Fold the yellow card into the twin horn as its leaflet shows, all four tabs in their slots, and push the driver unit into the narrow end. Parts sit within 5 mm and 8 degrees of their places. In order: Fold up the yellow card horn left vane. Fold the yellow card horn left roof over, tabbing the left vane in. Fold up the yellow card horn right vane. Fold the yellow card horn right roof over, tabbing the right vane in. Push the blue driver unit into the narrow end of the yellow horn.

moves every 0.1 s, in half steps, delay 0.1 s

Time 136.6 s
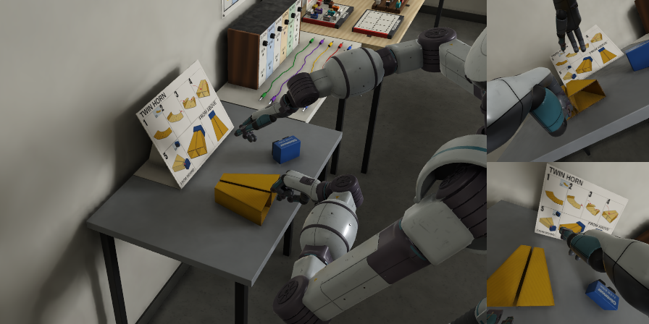C536 R519786660495598481421508561000t583618599i533600630m507605637e653708682 L533810624453585526576553463000t530445600i526440654m508446593e538783490

R535500561491450508500e551484510 L492510503
R531502556490454507500 L498506501
R529504553492456505500
R529506553491456504500
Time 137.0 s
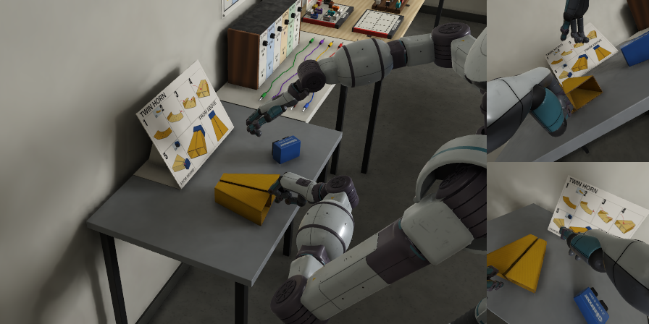C536 R527786672499596473403505525000t583618599i533600630m507605637e664705684 L532814625456586525575550458000t530445600i526440654m508446593e537781490

R529506553491456504500e507556493
R530508554488452503500e494570487
R535512561487446501500
R536516567486440500500
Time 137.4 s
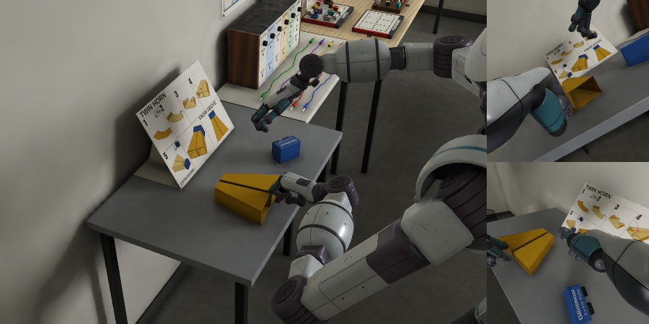C536 R534787683505595468400503492000t583618599i533600630m507605637e666714683 L532814625456586525575550458000t530445600i526440654m508446593e537781490

R535522565487438499500
R533528558487442499500
R522530541491452497500
R512530523492464495500
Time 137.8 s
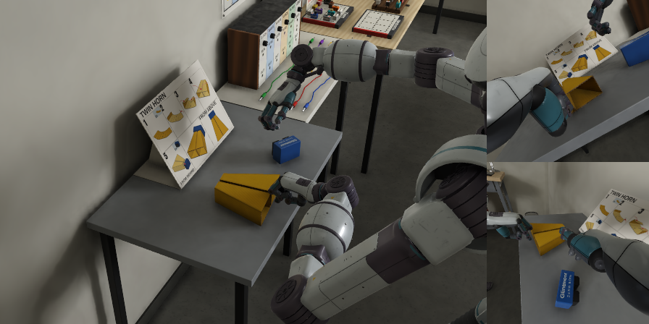C536 R541790694516592465410500457000t583618599i533600630m507605637e652722679 L532814625456586525575550458000t530445600i526440654m508446593e537781490

R504520507497480495500
hold
hold
R502502499
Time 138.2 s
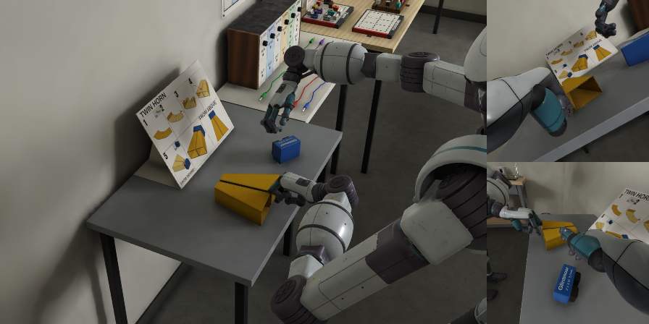C536 R543794697523591465418499443000t583618599i533600630m507605637e641724675 L532814625456586525575550458000t530445600i526440654m508446593e537781490

hold
hold
hold
L498502501
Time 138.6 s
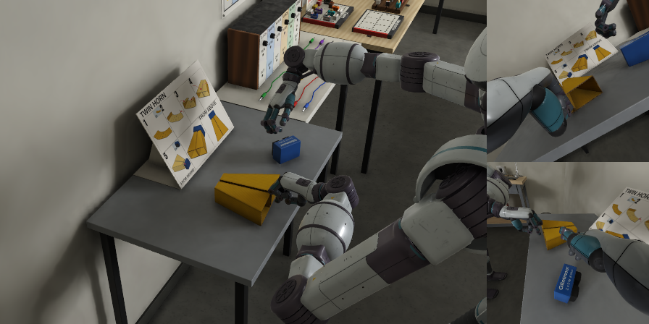C536 R543794697524591465418500443000t583618599i533600630m507605637e640724675 L532814625456586525575550458000t530445600i526440654m508446593e537781490

hold
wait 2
Rt504496502i500502503
Rt514471520i499508515m500504505
Rt505432543i498521522m500512511
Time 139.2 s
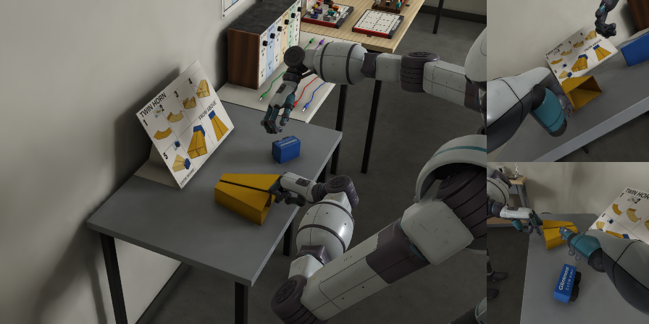C536 R543794697524591465418500443000t584617599i533601631m507605637e640724675 L532814625456586525575550458000t530445600i526440654m508446593e537781490

Rt468400552i497522519m499520515
Rt430401537i498519508m499519511
Rt434430514i499508502
Rt465465499m500506502
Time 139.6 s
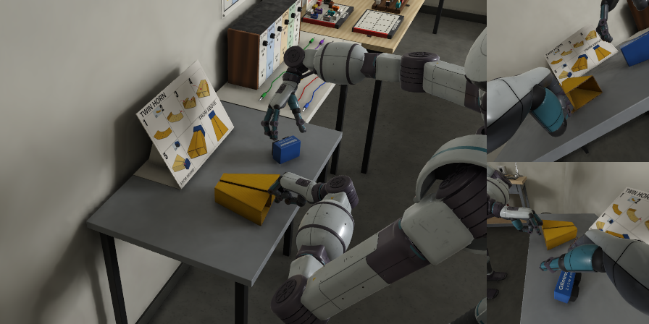C536 R543794697524591465418500443082t564523654i530627654m506625653e640724675 L532814625456586525575550458000t530445600i526440654m508446593e537781490

Rt486485496m500502501
Rt494494498
R500506500t494499499i499500500m500498500
R497526499t497501500
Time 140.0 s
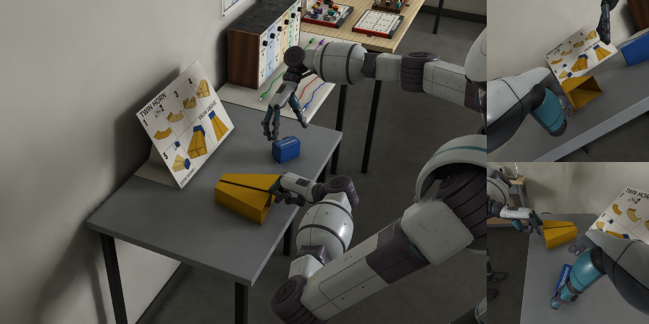C536 R543794697524591465418500443119t526488653i530628654m506630655e640724675 L532814625456586525575550458000t530445600i526440654m508446593e537781490

R496550498499502498500t499504501i500498500m500498500
R496572498i501500500e471526481
R496576500t500502501m500497500
R496562500i500499500
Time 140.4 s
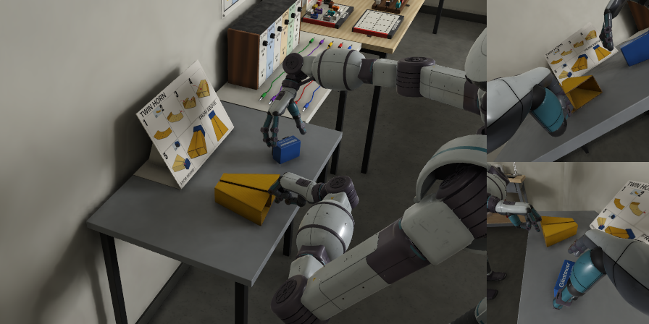C536 R542803696524590464417500444117t522490653i530626655m506628654e636727673 L532814625456586525575550458000t530445600i526440654m508446593e537782490

R499544498i500498500
R502522499
hold
hold
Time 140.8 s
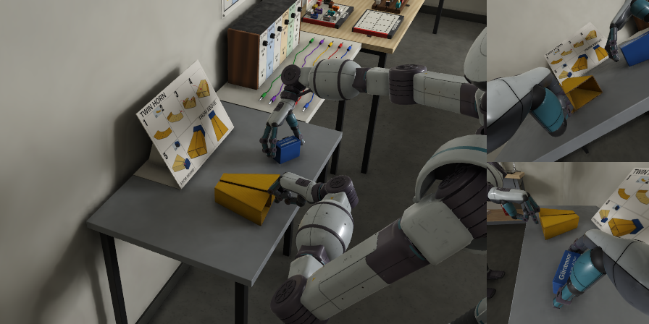C536 R542812696524590464417500444114t522490653i530625655m506626654e631731669 L532814625456586525575550458000t530445600i526440654m508446593e537782490

Ri500497500m500497500
Ri500493500m500494500
Ri500491500m500491500
Ri500490500m500490500
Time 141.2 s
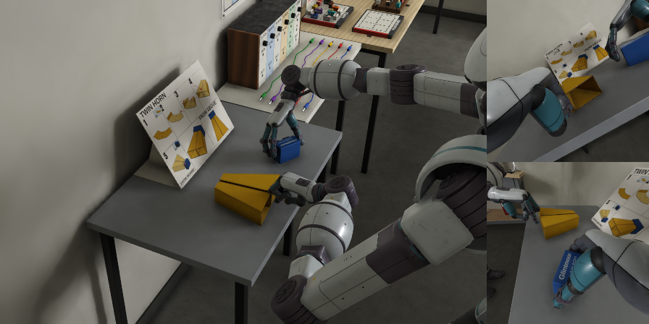C536 R542813696524590465417500444110t522490653i530620655m506622654e632731669 L532814625456586525575550458000t530445600i526440654m508446593e537782490

Ri500495500m500489500
Ri500494500m500495500
Ri500495500m500495500
Rt500510502i500494500m500498500
Rt500525504i499486501m500493500
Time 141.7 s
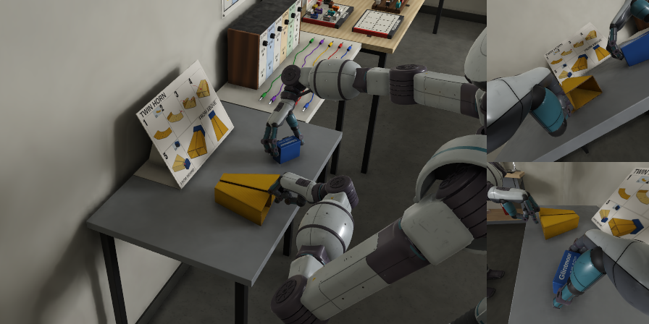C536 R542813696524590465417500444101t522490653i530611654m506612654e632731669 L532814625456586525575550458000t530445600i526440654m508446593e537782490

Rt501538503i499478499m500489499
Rt501536502i499476499m500487499
R500502500t501532501i500473498m500485498
Rm500484498
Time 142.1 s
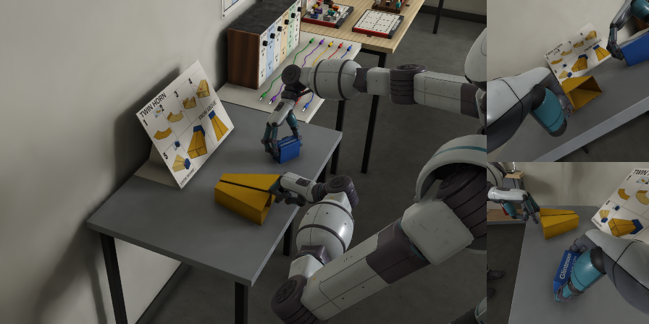C536 R542812697524590465417500444087t521503655i530610655m506611655e632731669 L532814625456586525575550458000t530445600i526440654m508446593e537781490

L500500500
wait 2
R500492500502502499500
R500478500502506499500
R497456499500518500500
R494438499500530500500
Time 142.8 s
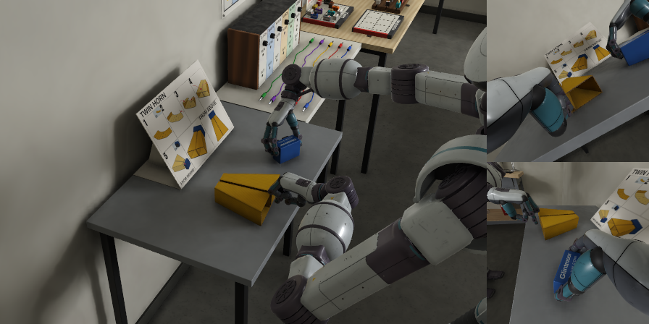C536 R542811696523591465416500445087t521503655i530610655m506611655e634731671 L532814625456586525575550458000t530445600i526440654m508446593e537782490

R492430495500538500500e591468541
R487428492499540503500e588466536
R478432488499542503500e576468529
R470438484499542503500e562472522
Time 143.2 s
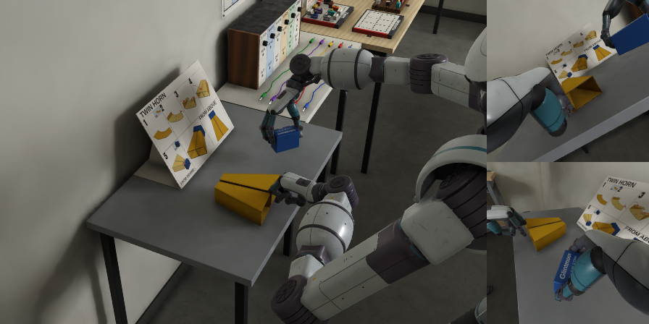C536 R540798695515591461406501466087t521503655i530610655m506611655e650725678 L532814625456586525575550458000t530445600i526440654m508446593e537782490

R464448481498542501500e547474517
R457452478499542503500e535474513
R450460475499542503500e524474511
R448464472499542503500
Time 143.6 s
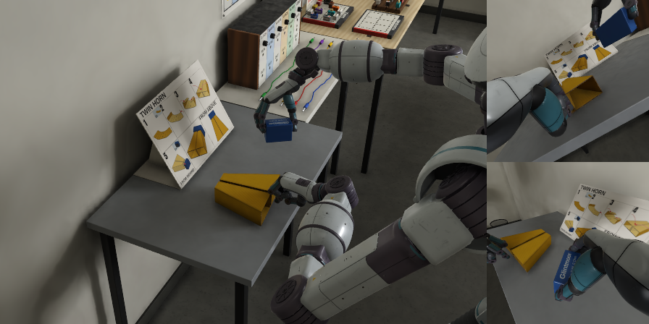C536 R532788692503591458400501494087t521503655i530610655m506611655e660720681 L532814625456586525575550458000t530445600i526440654m508446593e537782490

R444474469501540502500
R443476468501540502500
R442480466501540502500
R443484463501542502500t502527501e479460504
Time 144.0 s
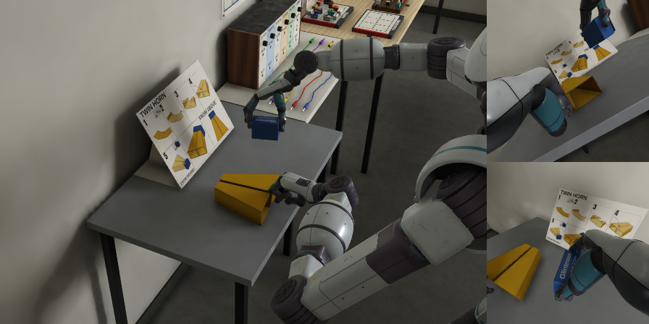C536 R521782686491591459402501522087t521503655i530610655m506611655e661714683 L532814625456586525575550458000t530445600i526440654m508446593e537782490

R442488461501542502500e468458502
R441490460501542502500e460464497
R442494459500540500500e455478493
R444496458500540500500
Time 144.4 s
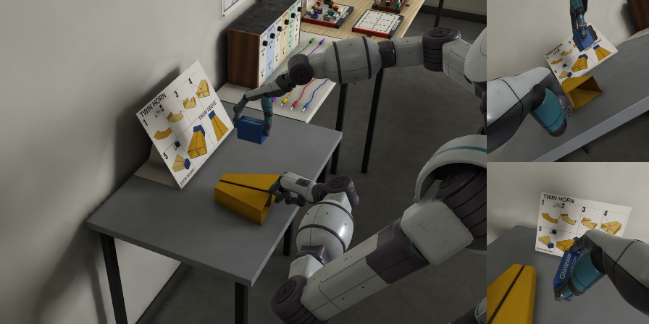C536 R509780679480591463413501549087t522503655i530610655m506611655e655707683 L532814625456586525575550458000t530445600i526440654m508446593e537782490

R445500459503542501500
R444498458503542501500
R441500457503542501500
R443502456501542502500e427520471
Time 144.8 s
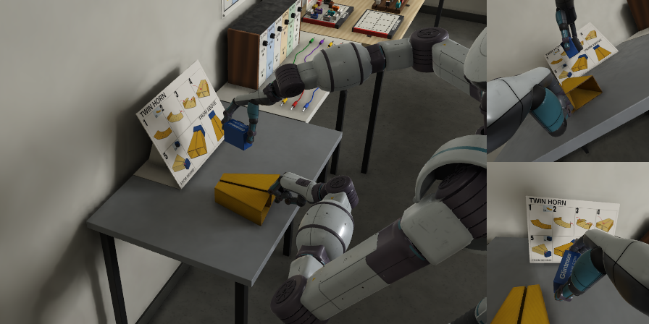C536 R497780671470591470430501572087t522503655i530610655m506611655e645708680 L532814625456586525575550458000t530445600i526440654m508446593e537782490

R443506453501542502500e422518467
R445508455503540501500e417518461
R446516454502540499500e413524454
R447518455502542499500e410524449
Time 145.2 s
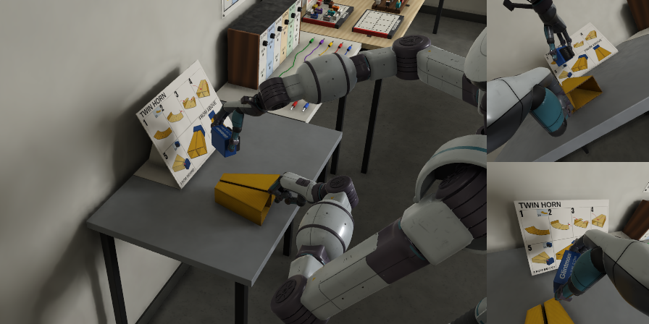C536 R486781663463590479453501588087t522503655i530610655m506611655e630712674 L532814625456586525575550458000t530445600i526440654m508446593e537782490

R449526454502542499500e408528443
R452534455502542499500e409530437
R457538459502542499500e415532431
R463546462502542499500e419534426
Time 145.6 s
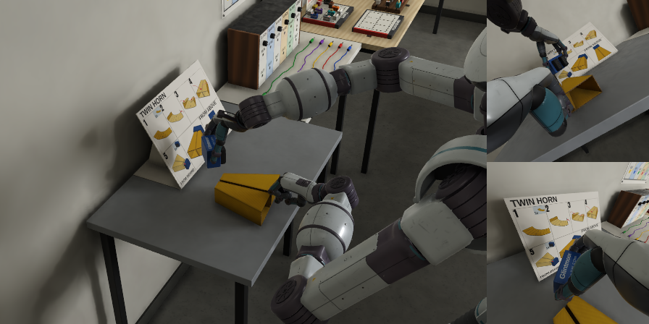C536 R476786654459591490480501598087t522503655i530610655m506611655e613717664 L532814625456586525575550458000t530445600i526440654m508446593e537782490

R474556467502542499500e427540424
R482562471502542499500e434540424
R489564476502542499500e442542425
R495562482502540499500e447540425
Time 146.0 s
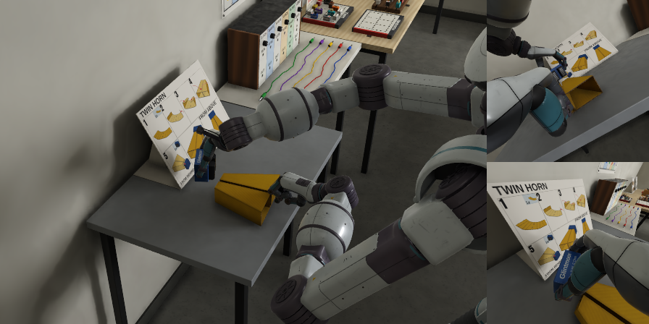C536 R470797648458591502508501600087t522503655i530610655m506611655e599725650 L532814625456586525575550458000t530445600i526440654m508446593e537781490

R500556486502536499500e457534433
R502544492503530501500
R505536492502520499500t500527501i499472498m501485498 L496502500
R505526497 L486502504500502500500
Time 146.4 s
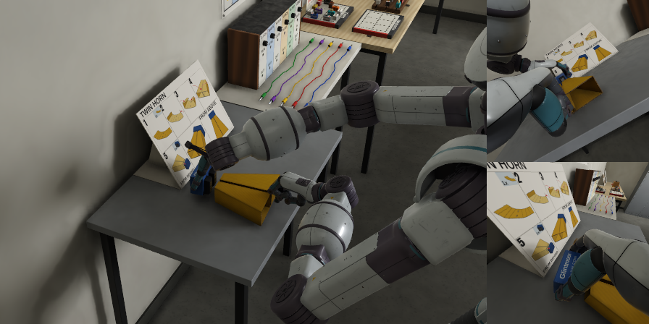C536 R469807646460591512530501595087t522503655i530610655m506611655e590732637 L532814625456586525575550458000t530445600i526440654m508446593e537781490

R503510501 L483498504
hold
R501500497 L500500500
hold
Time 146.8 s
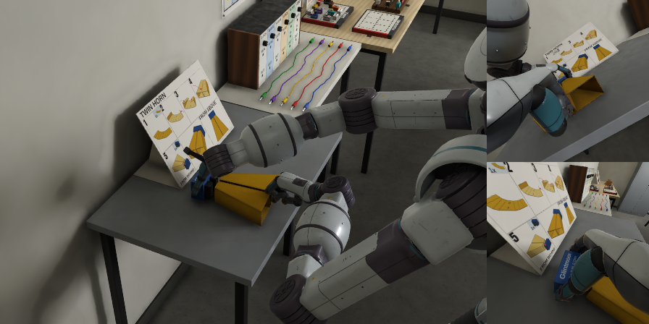C536 R470812646461591515536500593087t521503655i530610655m506611655e589734634 L529814626456586525575550457000t530445600i526440654m508446593e536781489

hold
hold
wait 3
R500496500 L503498501
hold
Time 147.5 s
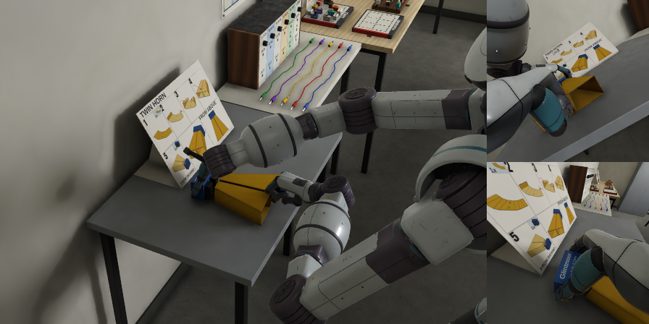C536 R470812645461591515536500593087t521503655i530610655m506611655e589734634 L530814626456586525575550457000t530445600i526440654m508446593e536781489

hold
hold
R509504506 L495500503
R516508514 L492498505
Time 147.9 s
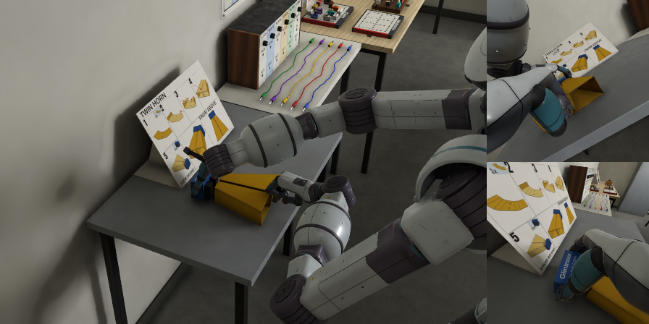C536 R470811645461591515536500593087t521503655i530610655m506611655e589734634 L530814626456586525575550457000t530445600i526440654m508446593e536781489

R518508512 L492498505
R515502505
R514500496t501526501
R515500493
